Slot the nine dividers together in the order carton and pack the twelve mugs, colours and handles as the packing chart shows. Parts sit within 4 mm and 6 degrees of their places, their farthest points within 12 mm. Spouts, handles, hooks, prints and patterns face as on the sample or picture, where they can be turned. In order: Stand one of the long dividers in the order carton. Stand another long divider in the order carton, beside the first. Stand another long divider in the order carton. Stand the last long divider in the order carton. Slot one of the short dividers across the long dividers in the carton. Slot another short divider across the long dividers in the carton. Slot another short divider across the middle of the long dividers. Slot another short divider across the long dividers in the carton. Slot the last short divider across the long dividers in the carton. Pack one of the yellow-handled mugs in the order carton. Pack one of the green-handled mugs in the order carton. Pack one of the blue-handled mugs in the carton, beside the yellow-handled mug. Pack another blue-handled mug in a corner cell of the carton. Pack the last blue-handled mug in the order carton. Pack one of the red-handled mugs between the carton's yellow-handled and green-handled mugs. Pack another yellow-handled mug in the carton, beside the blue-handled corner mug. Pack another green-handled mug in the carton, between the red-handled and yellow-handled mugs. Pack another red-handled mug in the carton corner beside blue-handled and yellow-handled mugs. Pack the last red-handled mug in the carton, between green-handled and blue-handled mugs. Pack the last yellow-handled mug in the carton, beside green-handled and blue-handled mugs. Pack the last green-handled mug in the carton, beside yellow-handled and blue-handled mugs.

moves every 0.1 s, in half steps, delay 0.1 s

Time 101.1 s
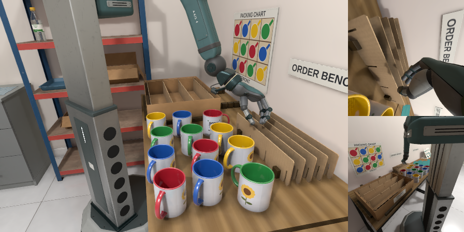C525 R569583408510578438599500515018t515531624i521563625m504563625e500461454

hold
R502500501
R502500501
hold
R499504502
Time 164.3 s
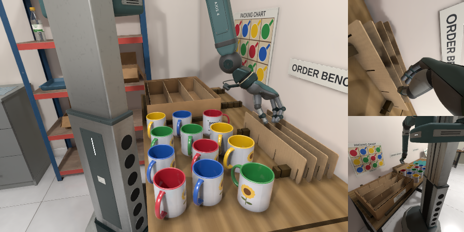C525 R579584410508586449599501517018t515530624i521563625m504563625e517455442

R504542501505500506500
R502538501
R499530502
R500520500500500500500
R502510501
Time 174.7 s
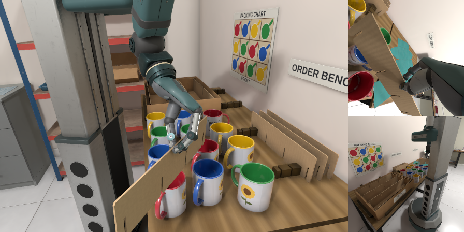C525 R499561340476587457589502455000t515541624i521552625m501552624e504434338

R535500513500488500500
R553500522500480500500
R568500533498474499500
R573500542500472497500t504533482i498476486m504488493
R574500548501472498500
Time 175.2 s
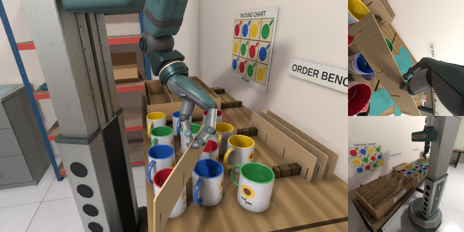C525 R510561345483587454595502468000t515541624i521552625m501552624e514433345

R574500552501472498500
R570500557501470498500m499489494
R569500561500470497500
R566502566500472497500
R560502570501472498500
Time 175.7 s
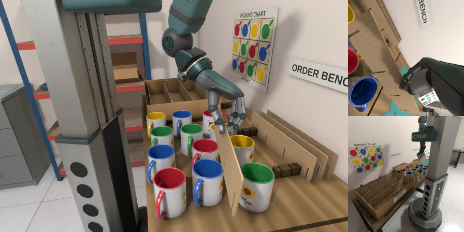C525 R532562360499587451600500498000t514541624i520552625m505553625e533432366

R557500574501470498500
R554500578501470498500
R549500581501472498500
R545500583501472498500
R542500588501470498500
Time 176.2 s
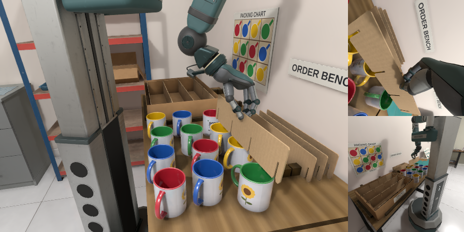C525 R545562379511587452598499522000t514541623i520552625m505553625e542431383

R537500592501470498500
R530500594501472498500
R525500593501472498500
R520500597501472498500
R513500600503470500500
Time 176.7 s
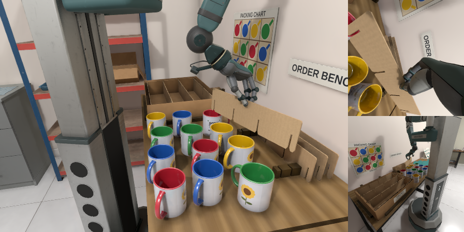C525 R555562403525587458588498548000t514541623i520552625m505553625e546431406

R508500600503470500500
R502500601501470498500
R497500602503470500500
R491500603503472500500
R484500603503472500500
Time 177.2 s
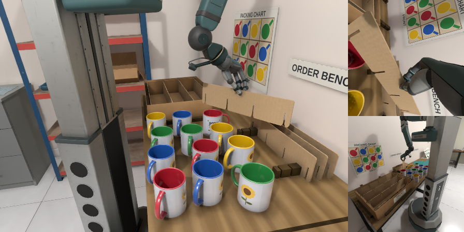C525 R556562433537588468569497572000t514541623i520552625m505553625e543430434

R478500603503470500500
R472500601501470498500
R466500599503470500500
R460502597503472500500
R456500597503470500500
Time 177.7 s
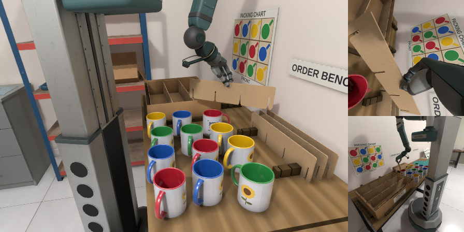C525 R551562457544588479549496587000t514541623i520552625m505553625e536430452

R447500595502470501500t506533483
R442500592502470501500
R436500590503472500500
R431500586503472500500
R425500581502470501500
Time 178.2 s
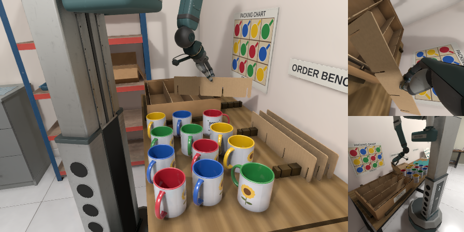C525 R537562483548588493524494597000t515541624i520552625m505553624e522430471

R422500579502470501500
R415500574502472501500
R412500569502472501500
R415500561502474501500
R423500550502476501500
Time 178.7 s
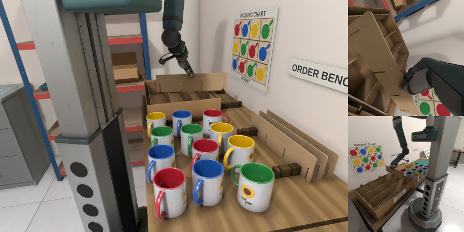C525 R513562505547588509494493600000t515541624i520552625m505553624e499429487

R445500531502484501500
R468500516502492501500
hold
hold
hold
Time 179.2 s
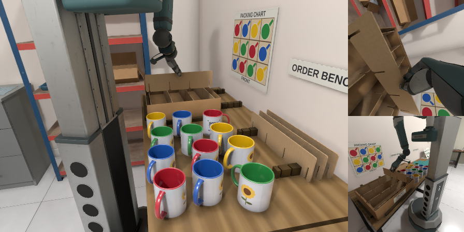C525 R503562511545588514484493598000t515541624i520552625m505553624e493429490

hold
R498500499
R498500499
R498500499
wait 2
R498506499501500498500
R498514499
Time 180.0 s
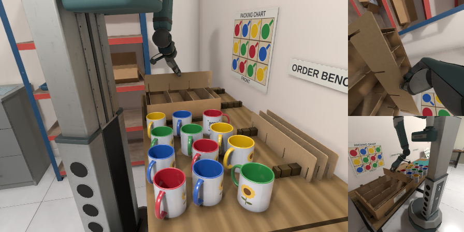C525 R502563511545588515484492598000t515541624i520552625m505553624e492430490

R500516500501500498500
R500516500504500498500
R500520497
R498524499
R500534500
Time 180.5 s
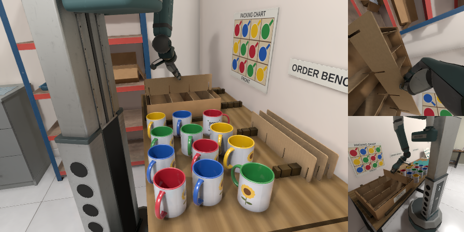C525 R502569511546587516483490598000t515541624i520552625m505553624e493437491

R500544500
R500548500
R500546500
R498538499
R498530499498498499500
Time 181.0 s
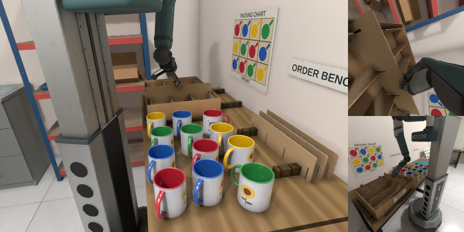C525 R503579511546587516483490598000t515541624i520552625m505553624e493447492

R498526499
R499520502497498500500
hold
hold
hold
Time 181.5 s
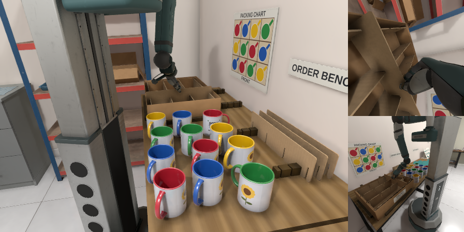C525 R502584511546587516482492598000t515541624i520552625m505553624e493452492

R501506498
R501510498498500499500
R501516498
R498524499
R498534499
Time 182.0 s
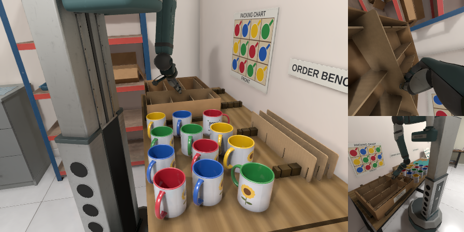C525 R503586511547587516482492598000t514541624i520552625m505553625e493454491

R500544497
R500532500
R498516499
R498506499
R498506499
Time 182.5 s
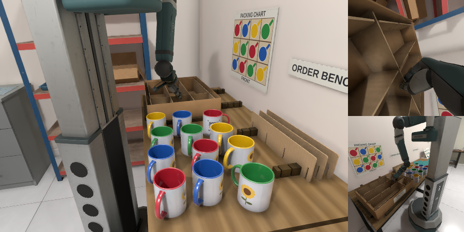C525 R503593511547587516482492598000t514541624i520552625m505553625e493461491

hold
hold
Rt503518493i500488495m500494497
Rt501500500i500499500m500499500
Rt500498500i500502500m500502500
Rt500496500i499504500m500504500
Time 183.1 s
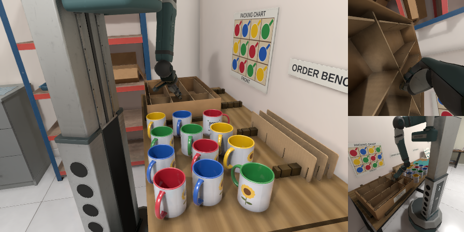C525 R503593511547587516482492598000t514539624i521553625m505554625e493461491

Rt501494500i500507500m500507500
Rt501493500i500508500m500507500
Rt501496500m500504500
Ri500502500
hold
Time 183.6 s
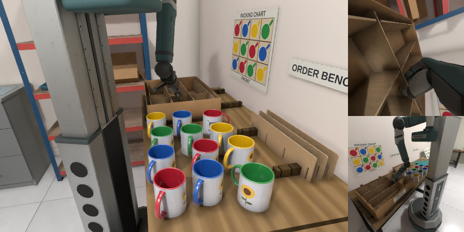C525 R503594511547587515482492598014t515532624i521561625m505561625e493461491

hold
R500488500
R500472500t500498500i501502500m500502500
R500444500
R504426498
R517436487499506502500
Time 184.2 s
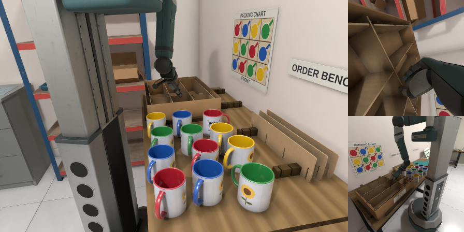C525 R503585511547587515482492598017t515531624i521562625m505563625e493451492

R535458473499514502500
R557480453498522503500
R575494436498528503500
R578498426499532504500
R575498419499534504500
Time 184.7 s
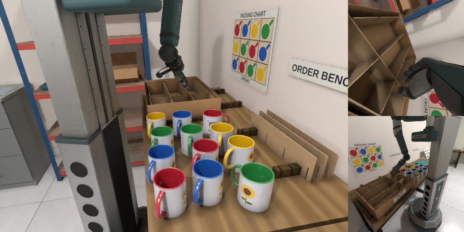C525 R514577502546588507497493600018t515530624i522563625m505563625e504444487

R572498416499534502500
R565498412498532503500
R559498410499534504500
R553498408499534504500
R546498405500534503500
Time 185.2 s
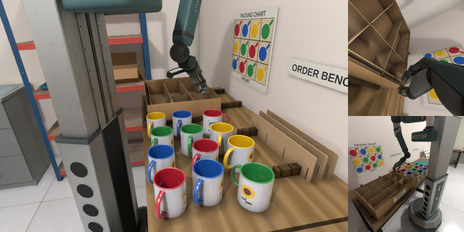C525 R533576476541591491532494595018t515530624i522563625m505563625e527444469

R541496404500534503500
R534498403499532504500
R527498403499532504500
R520498403500534503500
R515498402500534503500
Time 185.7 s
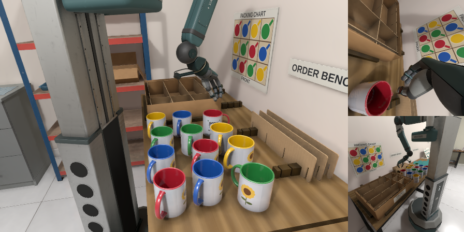C525 R542576453534592481557496582018t515530624i522563625m505563625e538444453

R510498403500534503500
R503498405500534503500
R496498408502534504500
R491498408501534506500
R485498409500532503500
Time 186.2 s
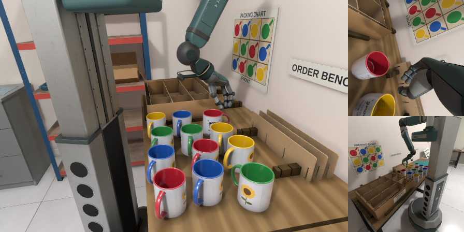C525 R543575428523593473580497559018t515530624i522563625m505563625e547445429

R481498411500532503500
R476498415502534504500
R472496420502534504500
R471498429503532502500
R471498439502528501500
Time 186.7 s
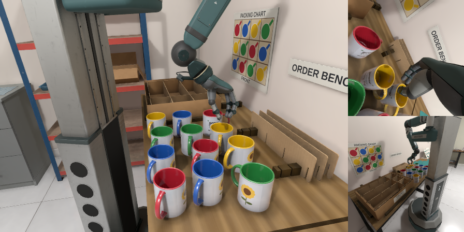C525 R537575403509595470596500528018t515530624i522563625m505563625e548447400

R479498457499518502500
R489500477499510502500
R494500491
hold
hold
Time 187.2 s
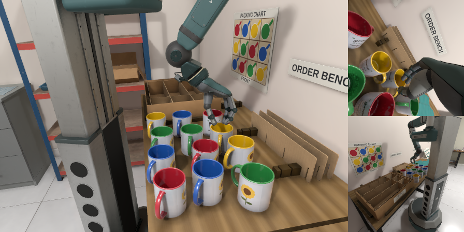C525 R532575395505595470599500516018t515530624i522563625m505563625e546447393

R501500498500500500500
B499500501
B493500507
B483500519
R496498502 B470499533
B458498545
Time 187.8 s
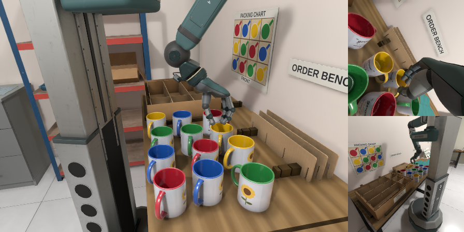C525 R529575399506595470598501520018t515530624i522563625m505563625e540447399

B449498554
B443497560
R500500500 B439496566
R499500502 B437496568
B438496565
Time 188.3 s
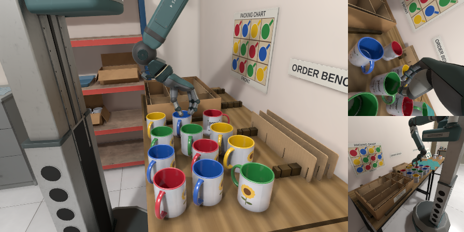C525 R504575418512595472592500539018t515530624i522563625m505563625e517447418

B441497562
B448497555
B457498546
R503500500 B468498534
B480499521
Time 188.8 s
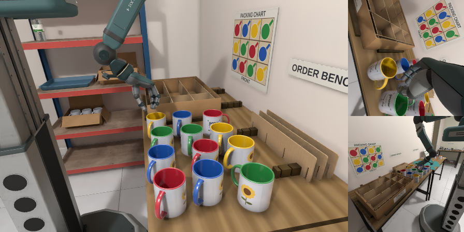C525 R469574432518595475580500560018t515530624i522563625m505563625e481447437

hold
R506502499 B504499500
B516499498
B527499498
B537499498
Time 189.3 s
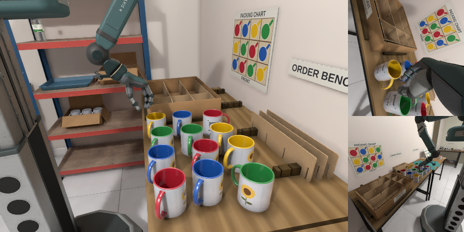C525 R468574433519595475579500561018t515530624i522563625m505563625e482447437

B545500497
B553500495
B559499491
B564499489
B566499490
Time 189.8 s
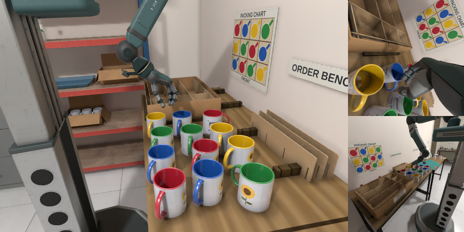C525 R497575439518595475581500558018t515530624i522563625m505563625e514447444

B566499490
B564499490
B561499491
B556500491
B549500493
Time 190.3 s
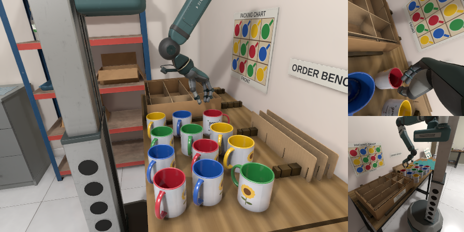C525 R529575444517595474583500555018t515530624i522563625m505563625e542447448

B541500493
B531500494
B521500497
B510500498
hold
